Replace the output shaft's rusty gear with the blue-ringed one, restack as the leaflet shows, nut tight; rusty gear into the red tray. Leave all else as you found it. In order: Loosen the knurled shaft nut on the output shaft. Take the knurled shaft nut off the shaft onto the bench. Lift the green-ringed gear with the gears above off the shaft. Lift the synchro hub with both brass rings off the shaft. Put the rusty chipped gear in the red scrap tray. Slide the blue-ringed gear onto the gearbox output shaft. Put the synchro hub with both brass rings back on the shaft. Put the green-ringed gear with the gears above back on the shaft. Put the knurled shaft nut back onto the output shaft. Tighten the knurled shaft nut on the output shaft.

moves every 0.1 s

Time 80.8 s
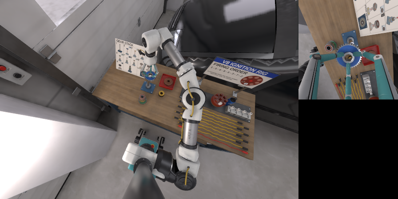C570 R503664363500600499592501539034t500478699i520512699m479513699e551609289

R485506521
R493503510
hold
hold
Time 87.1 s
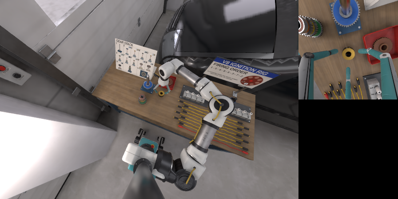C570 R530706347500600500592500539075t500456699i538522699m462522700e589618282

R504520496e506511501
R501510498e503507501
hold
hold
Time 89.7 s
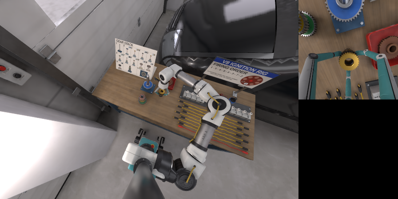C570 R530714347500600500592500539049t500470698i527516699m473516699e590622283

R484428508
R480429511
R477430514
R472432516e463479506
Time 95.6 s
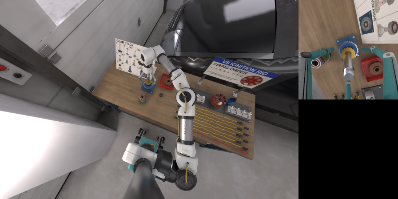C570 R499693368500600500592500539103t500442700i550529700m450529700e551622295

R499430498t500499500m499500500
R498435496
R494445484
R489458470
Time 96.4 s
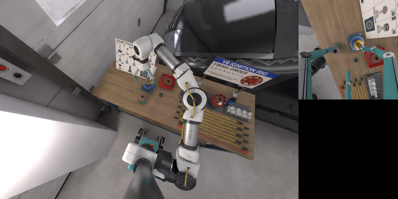C570 R493668351500600501592499539104t500442700i550529700m450529700e555604287

R483547453
R486555461
R489559470
R491558477e508518508
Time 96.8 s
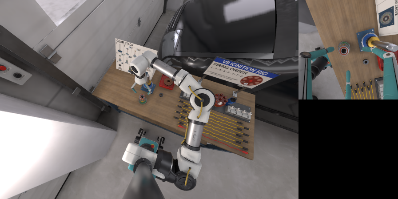C570 R488685337500600501592499539104t500442700i550529700m450529700e562607287

R493549484
R495537489
R497522494
hold
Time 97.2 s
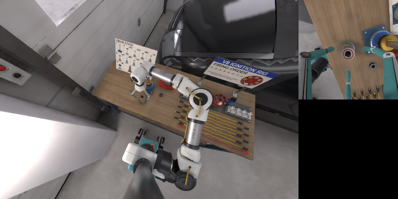C570 R486699333500600500592500539104t500442700i550529700m450529700e563611289

hold
hold
hold
R497504497
R496509495
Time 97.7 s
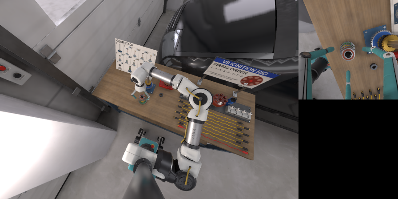C570 R486700332500600500592500539104t500442700i550529700m450529700e563611289

R496516495
R497522497
R498534499
R498545500
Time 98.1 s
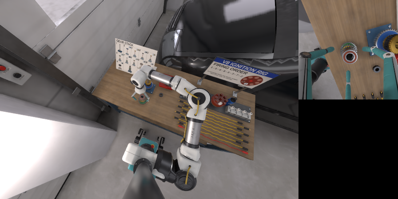C570 R486707332500600500592500539104t500442700i550529700m450529700e563615291

R499551499
R499550499e496525510
R499539499e497519507
R499528499t500503500i498499500m502499500
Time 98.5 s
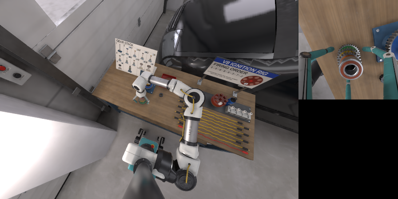C570 R486724331500600500592500539104t500442700i550529700m450529700e561623294

R499516499t500508500i493496500m507496500
R499509499t500512500i490494500m510494500
Rt500512500i490494500m510494500
Rt500512500i490494500m510494500
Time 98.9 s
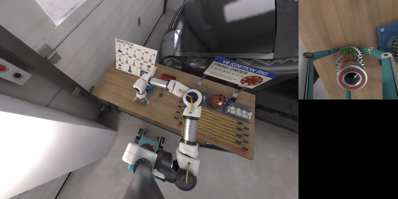C570 R486728331500600500592500539083t500454700i542524700m458524700e561625295

Rt500501500i499499500m504498500
Rt500510498i485491498m513493498
Rt500526494i465479491m532481492
Rt500542488i447469481m549471482
Rt500541488i447469480m550471481
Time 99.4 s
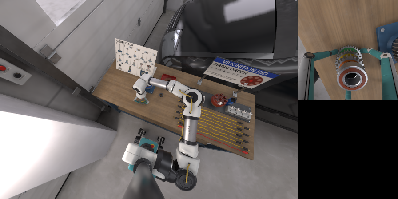C570 R486728331500600500592500539075t500458699i540523699m463522699e561625295

hold
R500496500t500539489
R500492500i448468480
R500485500
R499479499
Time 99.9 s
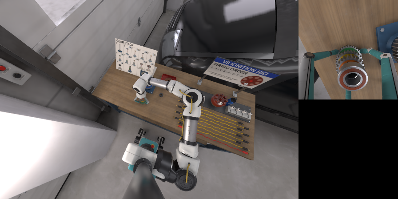C570 R486728331500600500592500539074t500459698i540524699m463522699e561624294

R498479499
hold
R499487499
hold
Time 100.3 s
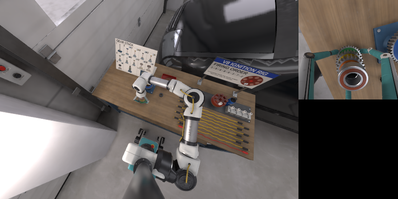C570 R486724331500600500592500539074t500459698i540524699m463522699e562622293

R499491499
hold
R499489499
R499477499
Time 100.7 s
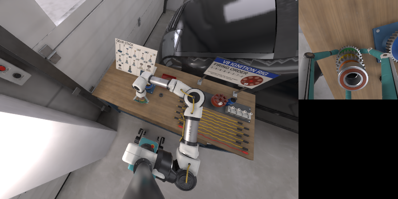C570 R486723331500600500592500539074t500459698i540524699m463522699e562622293

R500460500
R500444501
R501433504e500473489
R502427507e499472488
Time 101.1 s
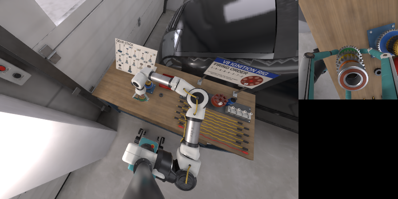C570 R486708332500600500592500539074t500459698i540524699m463522699e563615290

R504425512e497473488
R506426516e494477490
R508428522e492482492
R510432528e486486495
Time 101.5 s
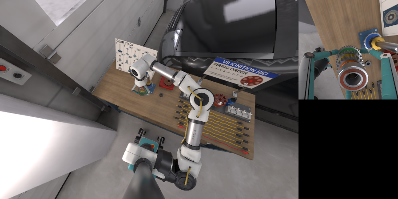C570 R488685338500600500592500539074t500459698i540524699m463522699e562607287

R513438536e480492499
R516446544e474498502
R519460550e469509508
R520476554e461518513
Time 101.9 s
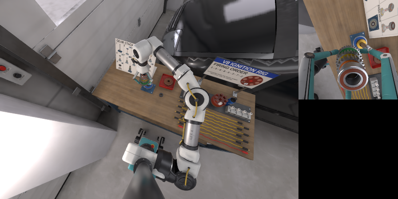C570 R493668352500600499592501539074t500459698i540524699m463522699e554606287

R519491550
R514501539
R509504524
R505502511
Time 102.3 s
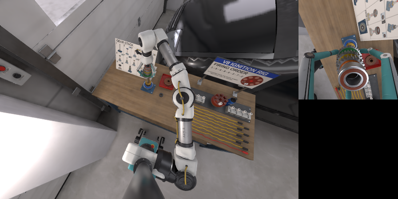C570 R498668366499600499592501539074t500459698i540524699m463523699e544613290

hold
hold
hold
hold
hold
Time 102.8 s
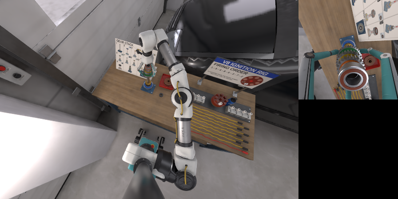C570 R499669368500600500592500539074t500459698i540524699m463523699e544614291

Rt500538490i448467480m550471481
R501495496
hold
hold
R500494497
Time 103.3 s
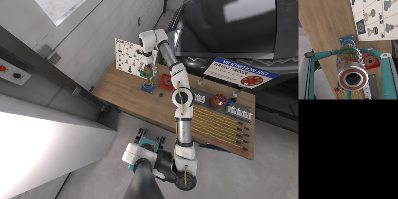C570 R499669367500600500592500539074t500459698i540524699m463523699e544614291

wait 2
R499502497
R499510496
R499518496
R500521497
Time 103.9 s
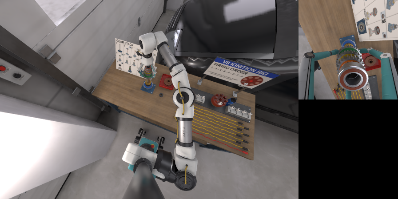C570 R499673367500600500592500539074t500459698i540524699m463523699e546615291

R500522497
R500524498
R500525498
R499525498
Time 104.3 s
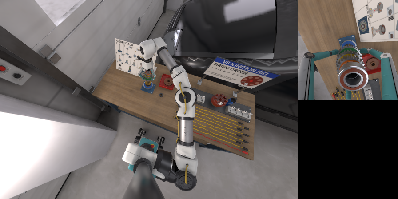C570 R499683367500600500592500539074t500459698i540523699m463523699e550618293

R500525497
R500525498
R500525498
R500524498
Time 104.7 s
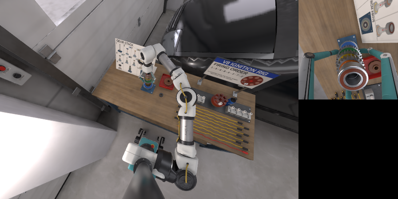C570 R499693367500600500592500539074t500459698i540523699m463523699e552622294

R500520498
R500519498t500529494i459475488m538477488
R499511498t500510499i485491498m513492498
R499505498t500499500i501500500m499500500
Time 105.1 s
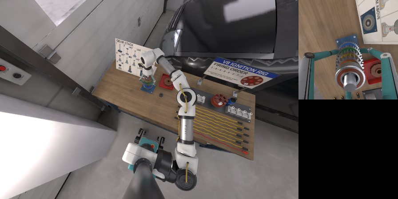C570 R499701367500600500592500539075t500458699i540524699m463523699e553626295

Rt500499500i501501500m499501500
Rt500499500i501501500m499501500
Rt500498500i501501500m499501500
Rt500493500i504502500m495502500
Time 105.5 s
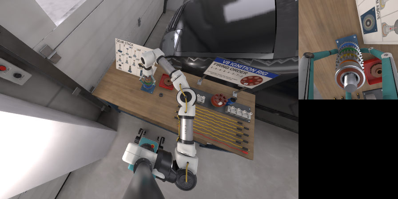C570 R499701368500600500592500539080t500456699i543525700m461524699e553626296

Rt500488500i509505500m491504500
Rt500491500i507503500
Ri502501500
Rt500499501i498499500
R498499500i498499500
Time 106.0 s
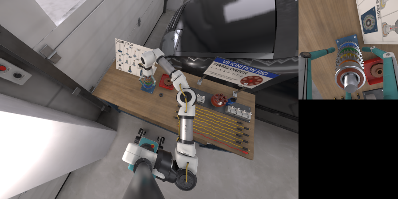C570 R499701368500600500592500539099t500445699i549528700m452528699e553626296

hold
hold
hold
hold
R499490499
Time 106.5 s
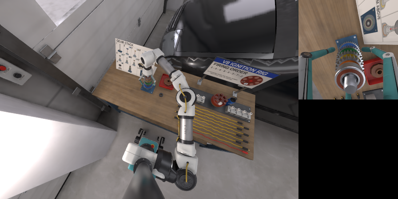C570 R499701368500600500592500539098t500444700i548528700m452528699e553626296

R499481499
R499467499500499500500
R499458499500497500500e490483494
R499450499500496500500
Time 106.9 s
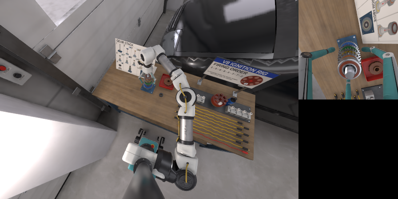C570 R499693368500600500592500540098t500444700i548528700m452528699e551622295

R499446499500495499500
R499444499500494500500
R500445497500494500500t500502500i498499500m502498500
R510450490500494500500t500508500i493496500m507495500
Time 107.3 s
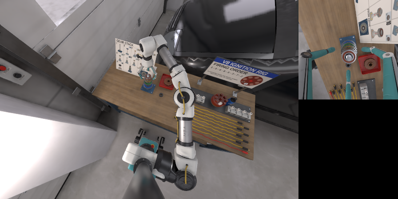C570 R499675368500600500589500546098t500445700i548528700m452528699e547616292

R523458483500493499500t500511500i490494500m510494500
R538477474500493499500t500512500i490494500m511494500
R547498468500493500500t500512500i490494500m510494500
R549519467500493500500t500502500i498499500m502499500
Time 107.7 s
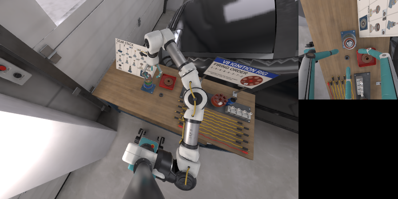C570 R510666361501600501585499553069t500459700i536521700m465520699e560608288

R545533469499493500500t500512497i485491497m514492497
R538545473499493500500t500503500i498499500m502499500e555511487
R531553477499493500500t500504500i497498500m503498500e547517490
R525558481499492500500e540522493
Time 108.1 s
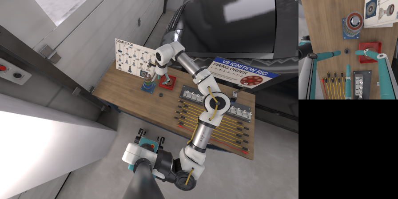C570 R523679352500600501580499560056t500466699i530517699m471517699e580610283

R520561484499492500500e533526497
R515564488499492500500e524529502
R511565491500493500500e520530502
R507563493500495500500e514531505
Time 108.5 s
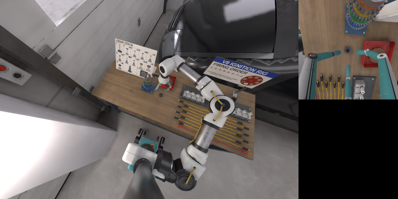C570 R529701348500600500574500567056t500466699i530517699m470517699e589618282

R504559495500496500500e509529506
R502549497
R501536498
R500520499
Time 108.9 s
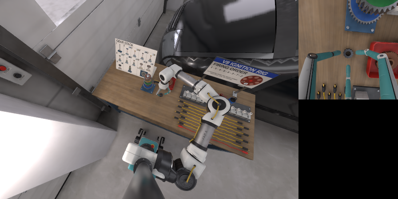C570 R531719347500600500572500569056t500466699i530517699m470517699e591626284

R499509499
hold
hold
hold
